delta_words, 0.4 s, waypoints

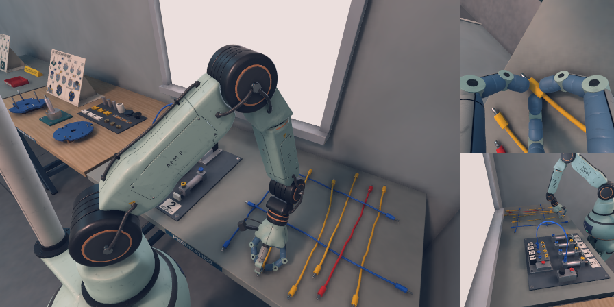R 85 688 360, -26 85 -46, 42 53 74, 15, tips 0 -20 132, 12 5 132, -14 5 132. Base. Camera 693, 0 60 80, 100 1 0

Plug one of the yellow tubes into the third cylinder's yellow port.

R left 1 up 15 near 2 tipaway 0 close 15t500504498i495499496m505501497 B500500500
